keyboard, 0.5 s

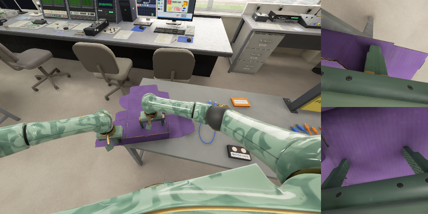R -48 611 332, 0 100 0, -99 0 -15, 110. L -240 606 231, 0 100 -1, -99 -1 -13, 0. Base. Head -11 53. Camera 626, 0 79 61, 100 0 0

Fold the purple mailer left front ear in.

L> d49 w40
